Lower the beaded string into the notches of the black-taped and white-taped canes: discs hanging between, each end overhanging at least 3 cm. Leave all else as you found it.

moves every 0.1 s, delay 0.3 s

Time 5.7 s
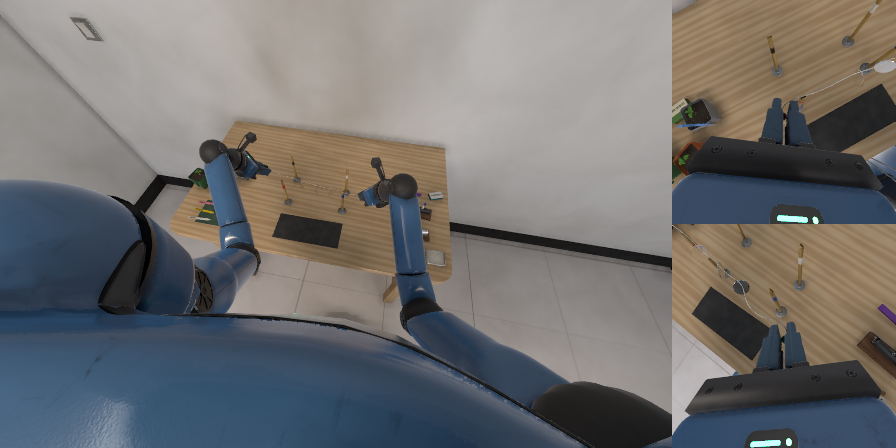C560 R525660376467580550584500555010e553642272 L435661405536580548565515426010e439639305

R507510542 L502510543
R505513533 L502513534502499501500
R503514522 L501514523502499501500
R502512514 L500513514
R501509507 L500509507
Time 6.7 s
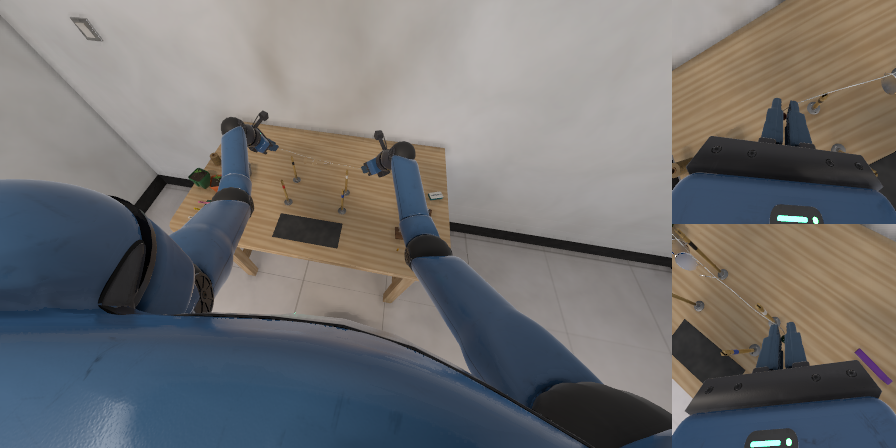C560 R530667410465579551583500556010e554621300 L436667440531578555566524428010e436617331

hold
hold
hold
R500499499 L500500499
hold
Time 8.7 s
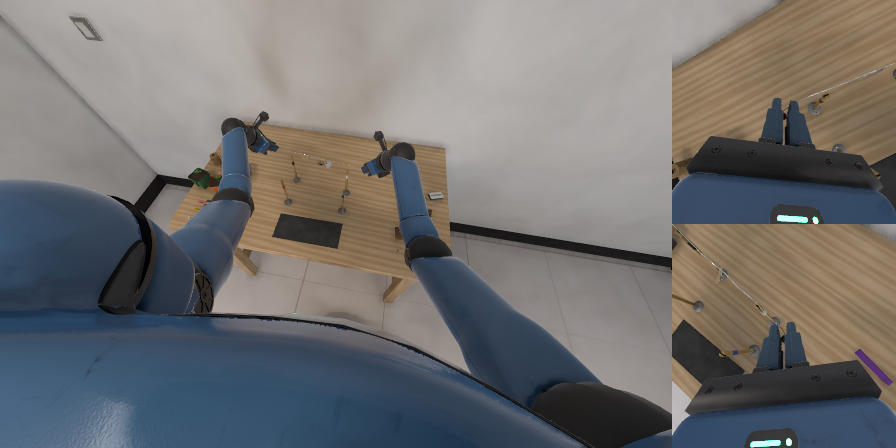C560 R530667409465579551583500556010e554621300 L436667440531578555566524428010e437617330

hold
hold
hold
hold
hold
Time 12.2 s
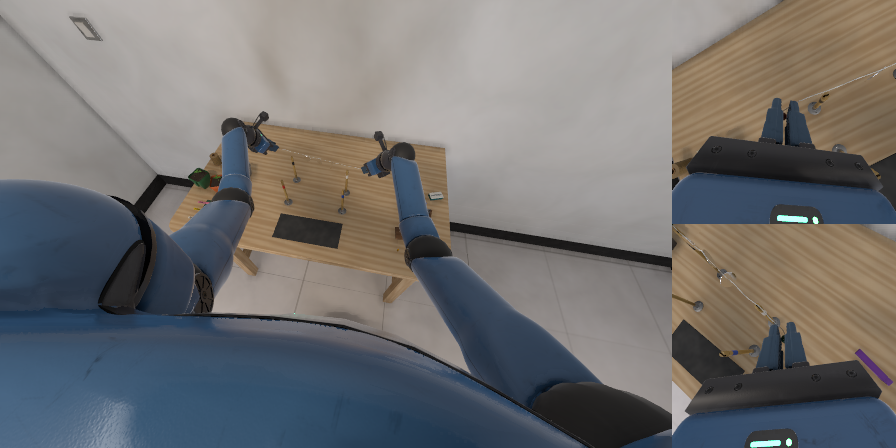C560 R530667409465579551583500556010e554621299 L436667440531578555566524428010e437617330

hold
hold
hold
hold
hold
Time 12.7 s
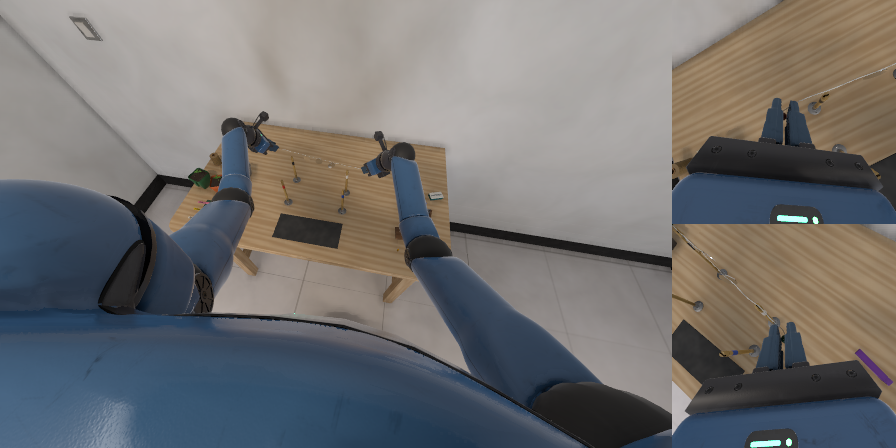C560 R530667409465579551583500556010e554621299 L436667440531578555566524428010e437617330

hold
hold
hold
hold
hold
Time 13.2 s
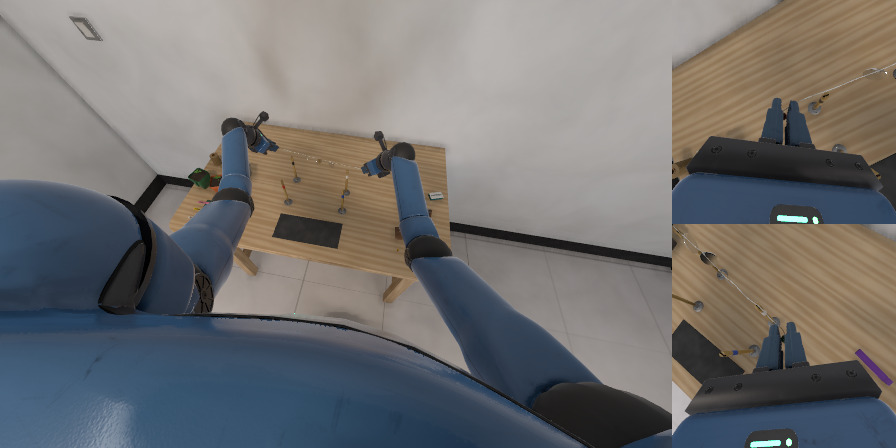C560 R530667409465579551583500556010e554621299 L436667440531578555566524428010e437617330

hold
hold
hold
hold
hold
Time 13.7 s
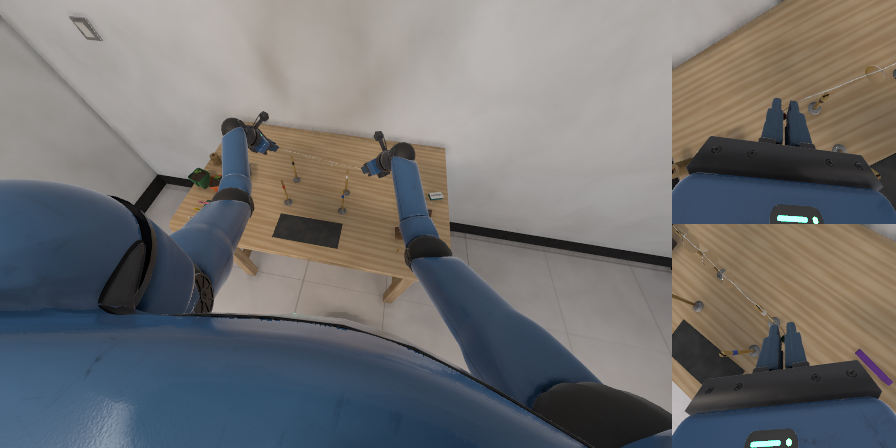C560 R530667409465579551583500556010e554621299 L436667440531578555566524428010e437617330

hold
hold
hold
hold
hold
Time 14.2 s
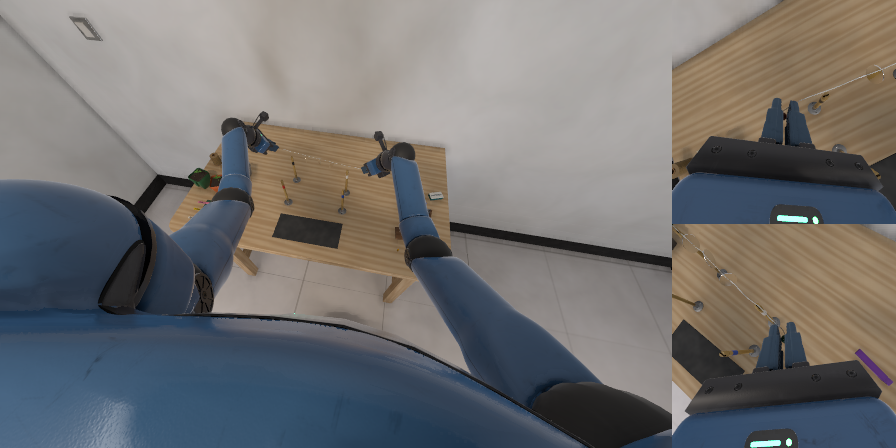C560 R530667409465579551583500556010e554621299 L436667440531578555566524428010e437617330

hold
hold
hold
hold
hold
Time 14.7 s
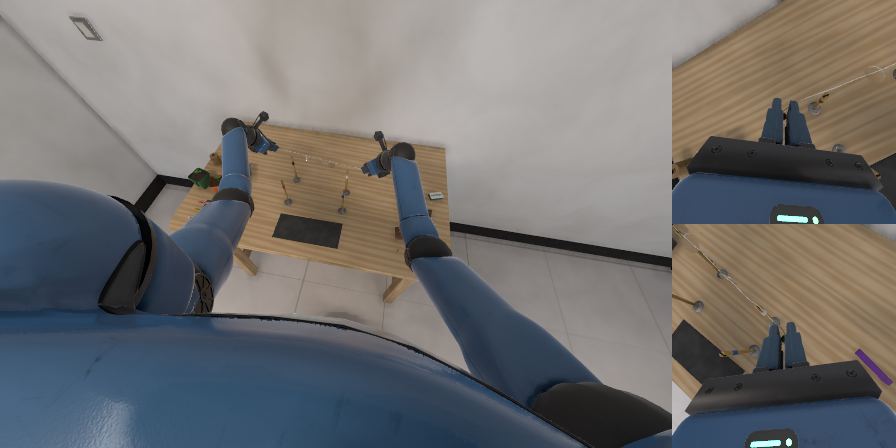C560 R530667409465579551583500556010e554621299 L436667440531578555566524428010e437617330

hold
hold
hold
hold
hold
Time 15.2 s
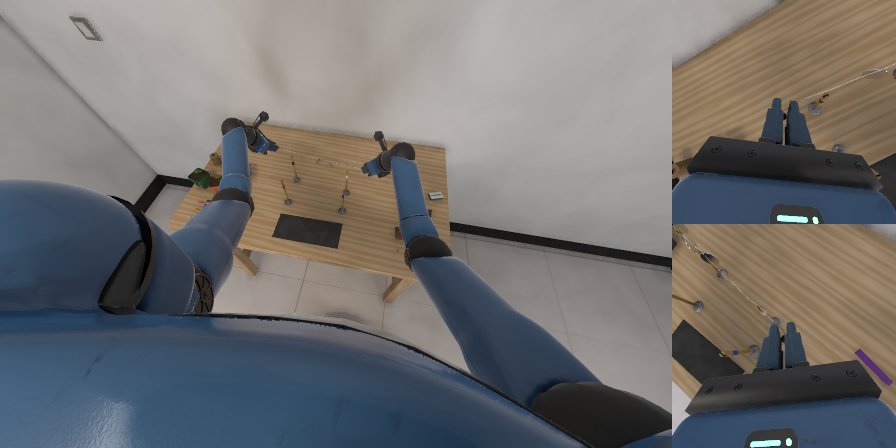C560 R530667409465579551583500556010e554621299 L436667440531578555566524428010e437617330

hold
hold
hold
hold
hold
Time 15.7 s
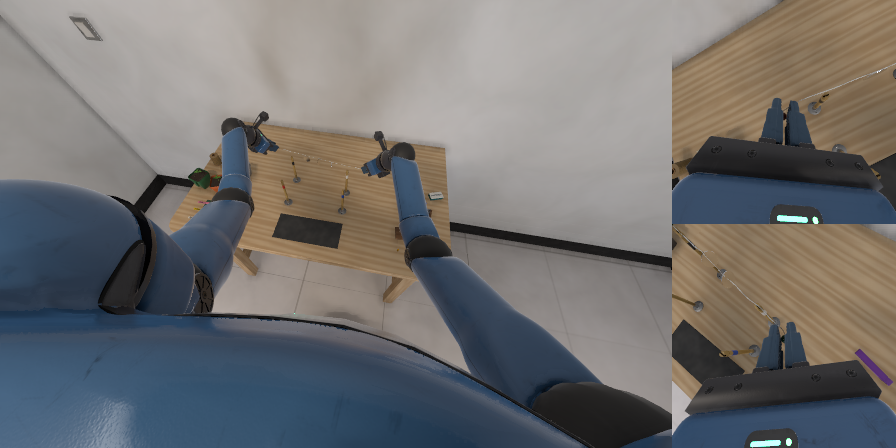C560 R530667409465579551583500556010e554621299 L436667440531578555566524428010e437617330

hold
hold
hold
hold
hold
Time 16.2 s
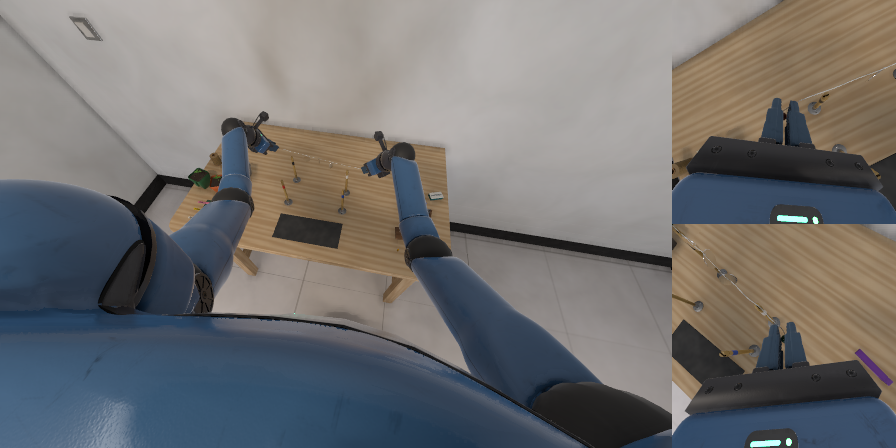C560 R530667409465579551583500556010e554621299 L436667440531578555566524428010e437617330

hold
hold
hold
hold
hold
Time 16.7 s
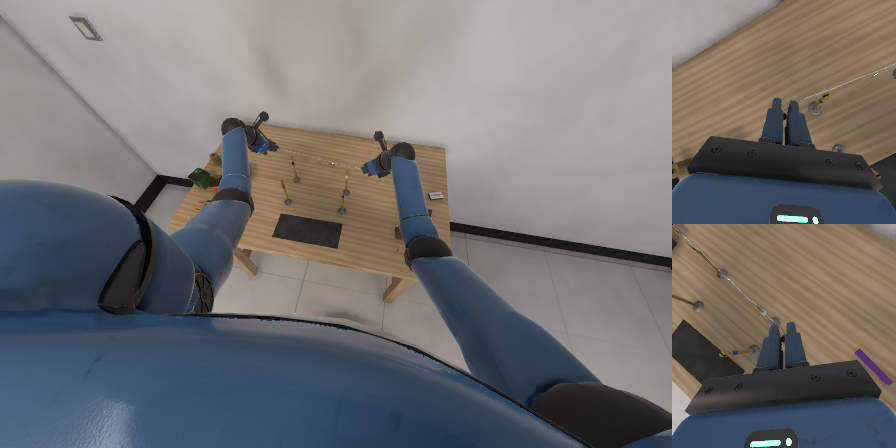C560 R530667409465579551583500556010e554621299 L436667440531578555566524428010e437617330

hold
hold
hold
hold
hold
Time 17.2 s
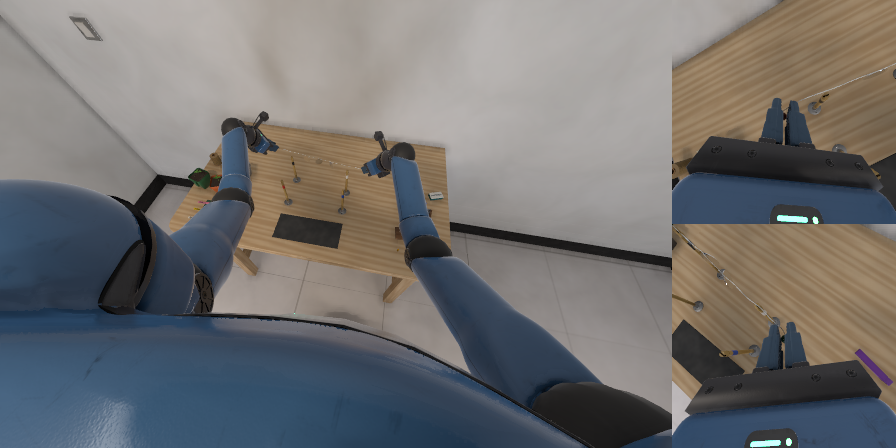C560 R530667409465579551583500556010e554621299 L436667440531578555566524428010e437617330

hold
hold
hold
hold
hold
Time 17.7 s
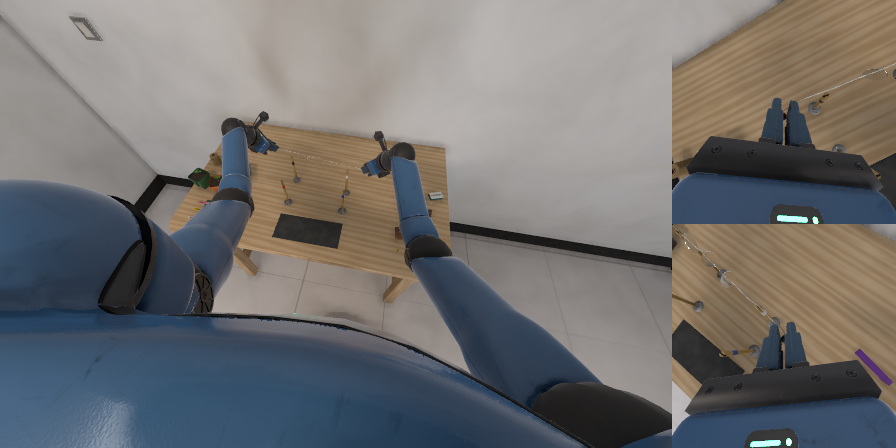C560 R530667409465579551583500556010e554621299 L436667440531578555566524428010e437617330

hold
hold
hold
hold
hold
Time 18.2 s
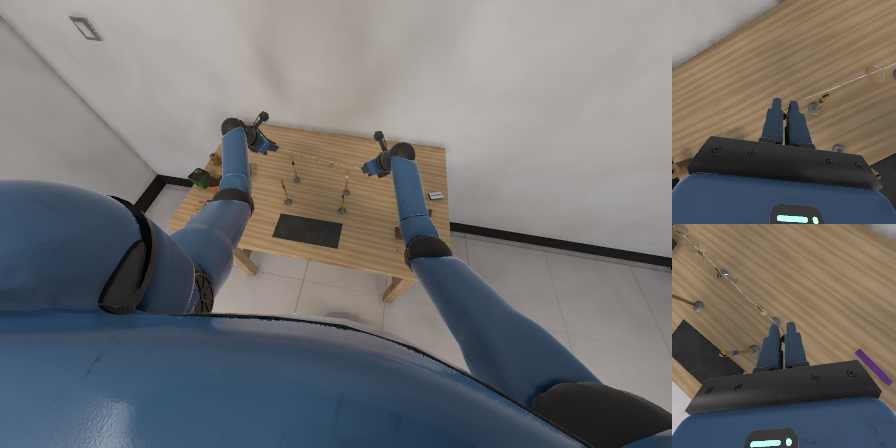C560 R530667409465579551583500556010e554621299 L436667440531578555566524428010e437617330

hold
hold
hold
hold
hold
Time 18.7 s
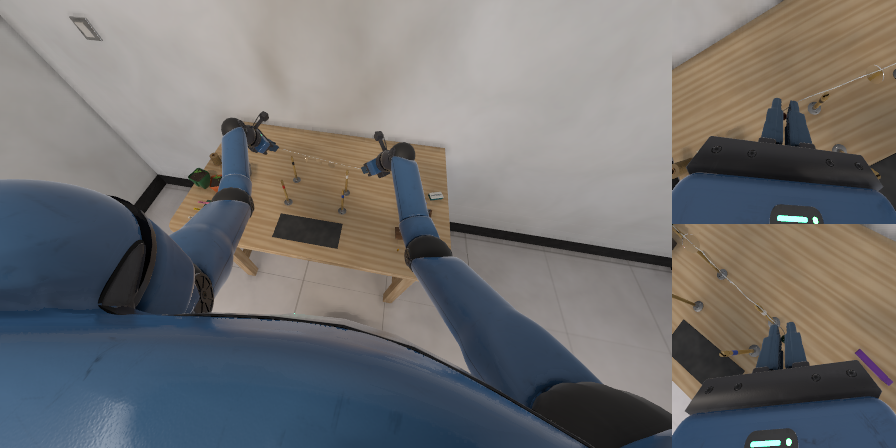C560 R530667409465579551583500556010e554621299 L436667440531578555566524428010e437617330

hold
hold
hold
hold
hold
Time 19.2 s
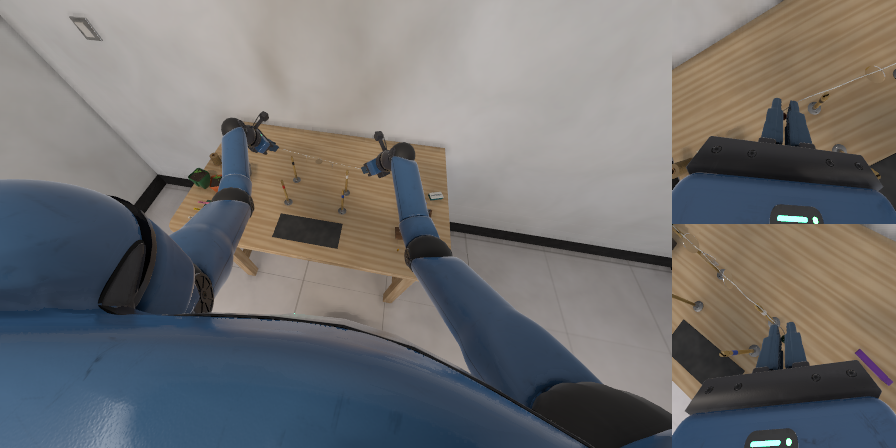C560 R530667409465579551583500556010e554621299 L436667440531578555566524428010e437617330

hold
hold
hold
hold
hold
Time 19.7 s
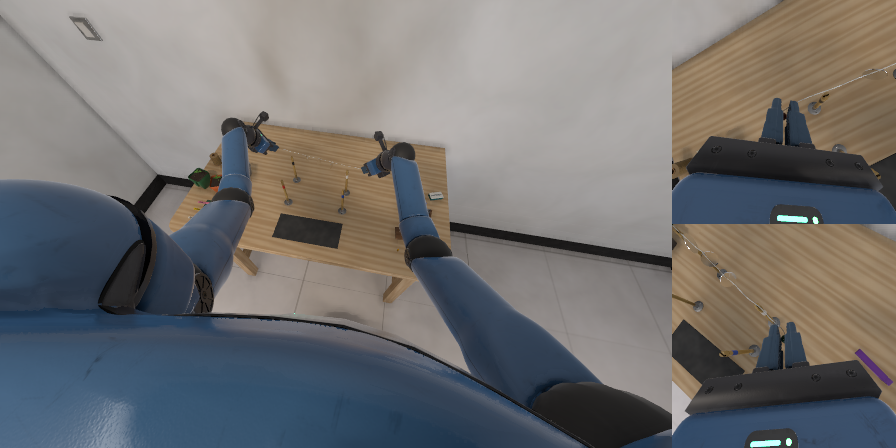C560 R530667409465579551583500556010e554621299 L436667440531578555566524428010e437617330

hold
hold
hold
hold
hold
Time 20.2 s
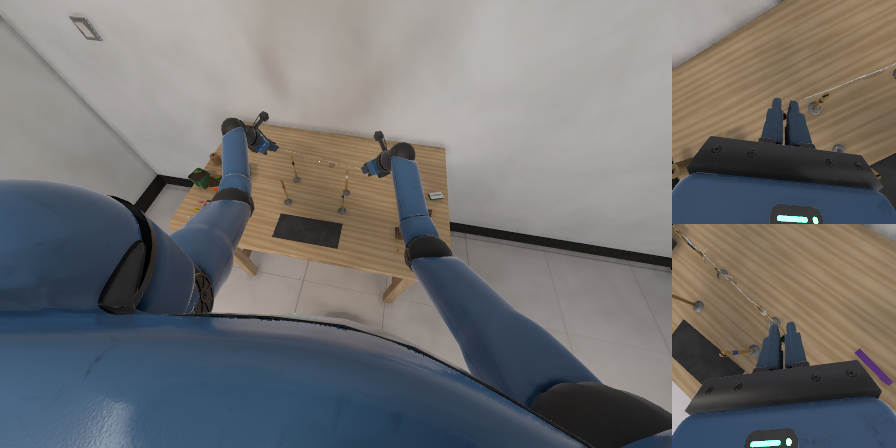C560 R530667409465579551583500556010e554621299 L436667440531578555566524428010e437617330

hold
hold
hold
hold
hold
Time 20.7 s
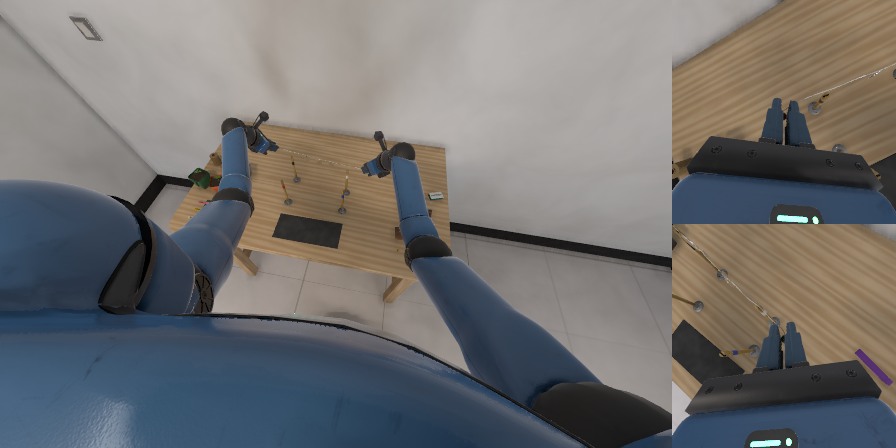C560 R530667409465579551583500556010e554621299 L436667440531578555566524428010e437617330

hold
hold
hold
hold
hold
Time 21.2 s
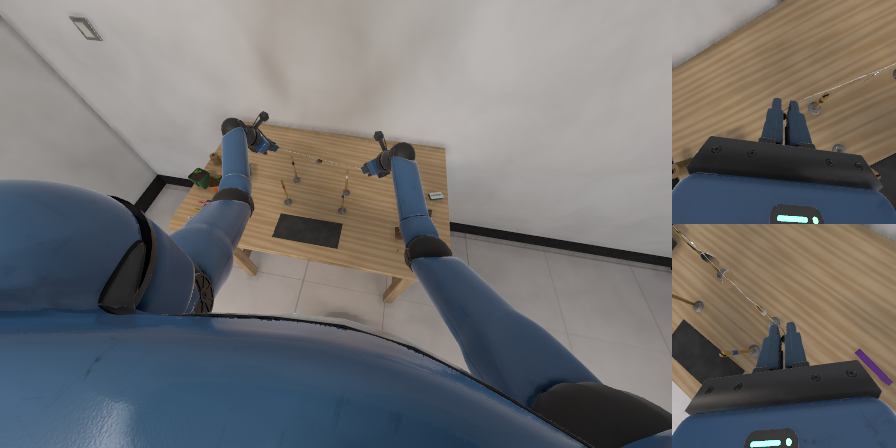C560 R530667409465579551583500556010e554621299 L436667440531578555566524428010e437617330

hold
hold
hold
hold
hold
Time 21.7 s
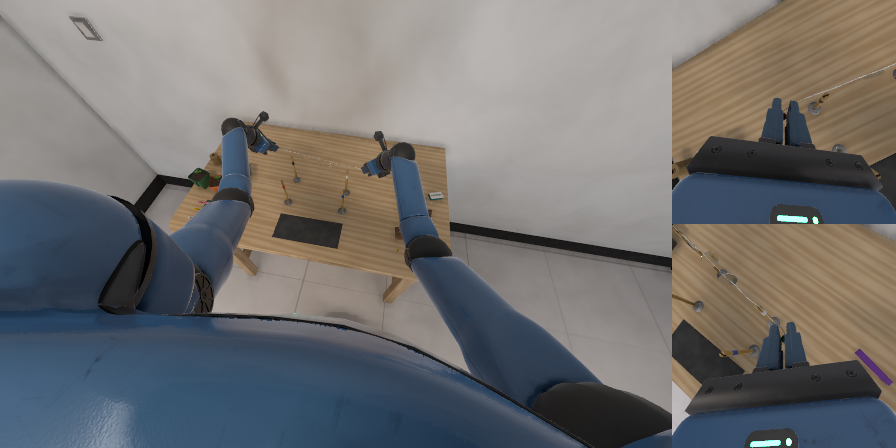C560 R530667409465579551583500556010e554621299 L436667440531578555566524428010e437617330

hold
hold
hold
hold
hold
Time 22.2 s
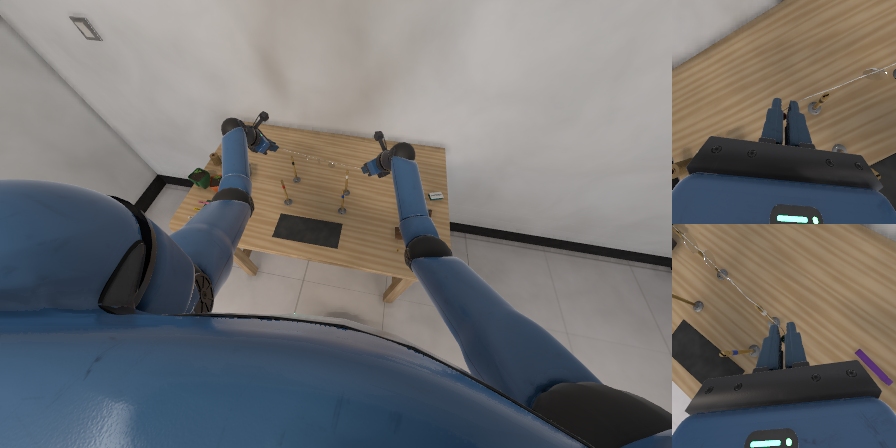C560 R530667409465579551583500556010e554621299 L436667440531578555566524428010e437617330

hold
hold
hold
hold
hold
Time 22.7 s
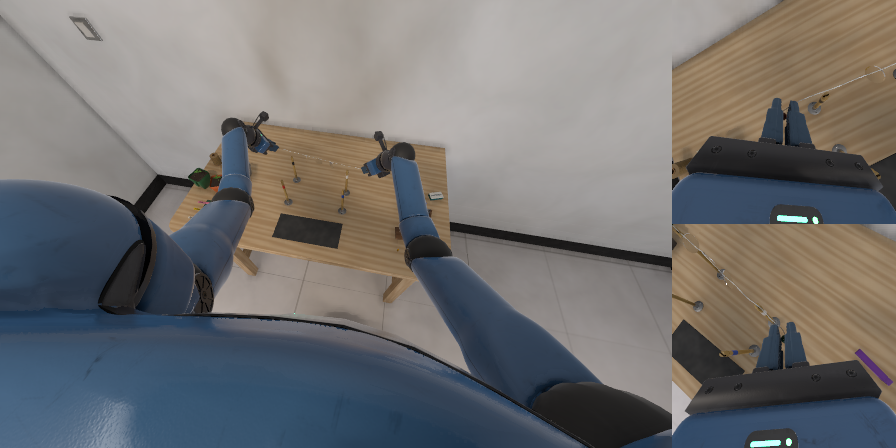C560 R530667409465579551583500556010e554621299 L436667440531578555566524428010e437617330

hold
hold
hold
hold
hold
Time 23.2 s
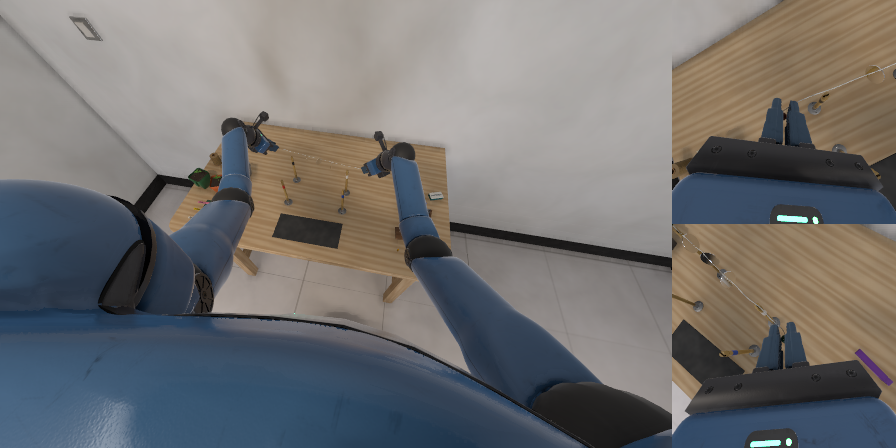C560 R530667409465579551583500556010e554621299 L436667440531578555566524428010e437617330

hold
hold
hold
hold
hold
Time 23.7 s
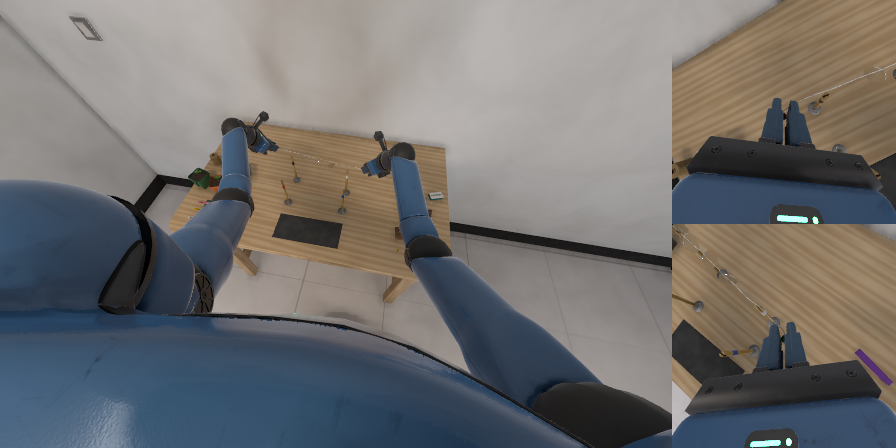C560 R530667409465579551583500556010e554621299 L436667440531578555566524428010e437617330

hold
hold
hold
hold
hold
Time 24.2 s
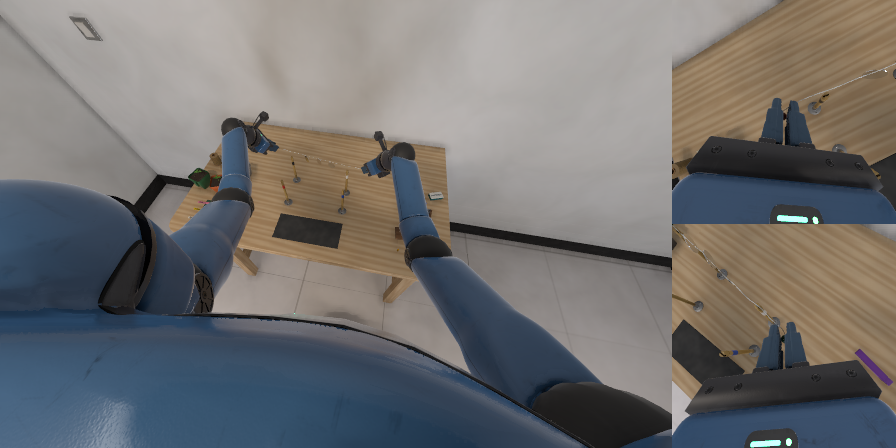C560 R530667409465579551583500556010e554621299 L436667440531578555566524428010e437617330

hold
hold
hold
hold
hold
